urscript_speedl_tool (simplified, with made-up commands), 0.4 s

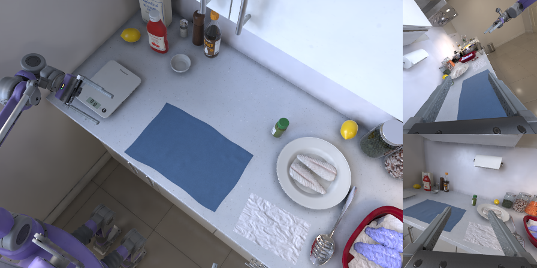R 101 854 -41, 30 14 94, 95 -5 -30, 80. L -275 850 417, 86 13 -48, -49 42 -76, 80. Camera 1108, 3 93 37, 100 -3 0

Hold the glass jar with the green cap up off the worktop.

right: speedl(in_tool([-0.011, 0.006, 0.050, 0.00, -0.05, 0.01]), a=5)
right: rq_move(0)
left: speedl(in_tool([-0.001, 0.001, 0.000, -0.02, -0.04, 0.48]), a=5)
left: rq_move(0)
